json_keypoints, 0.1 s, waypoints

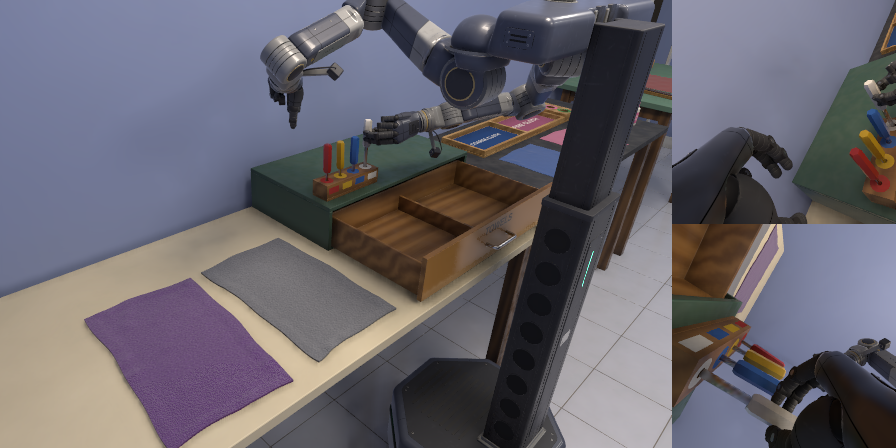R 436 96 1053, 86 49 -14, -50 87 0, 18, tips 15 28 125, 24 62 125, 6 61 125, -10 43 56, -22 42 51. L 441 368 1158, 23 -21 -95, -70 64 -31, 46, tips 15 -17 124, 24 -77 125, 6 -77 125, -10 -40 66, -21 -39 60. Base. Camera -460 1159 1538, 60 -63 -49, -71 -70 4
{"right": {"points": [333.1, 36.9, 1069.8, 445.4, 79.8, 1052.6, 426.5, 112.6, 1052.6], "thumb": [14.9, 28.2, 124.6], "index": [23.7, 61.5, 125.2], "middle": [6.2, 60.6, 125.3], "ring": [-10.3, 43.0, 56.1], "little": [-22.0, 41.6, 51.4]}, "left": {"points": [413.5, 392.8, 1271.7, 418.2, 388.8, 1147.5, 464.0, 346.5, 1167.9], "thumb": [15.2, -16.7, 123.9], "index": [23.9, -77.5, 125.4], "middle": [5.8, -77.1, 125.3], "ring": [-9.5, -40.3, 66.3], "little": [-20.8, -39.2, 59.7]}, "base": [0.0, 0.0, 0.000]}

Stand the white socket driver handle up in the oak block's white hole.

{"right": {"points": [333.8, 36.5, 1065.4, 442.6, 85.4, 1048.1, 430.8, 106.0, 1048.1], "thumb": [14.3, 42.8, 120.6], "index": [22.9, 56.0, 123.5], "middle": [5.7, 51.3, 120.9], "ring": [-9.8, 41.9, 56.4], "little": [-21.6, 41.6, 51.3]}, "left": {"points": [413.7, 392.9, 1271.7, 418.1, 388.9, 1147.4, 464.3, 346.2, 1168.0], "thumb": [15.3, -16.7, 123.9], "index": [23.9, -77.1, 125.6], "middle": [5.9, -76.6, 124.9], "ring": [-9.7, -40.5, 66.4], "little": [-21.0, -39.3, 60.3]}, "base": [0.6, -0.1, 0.000]}
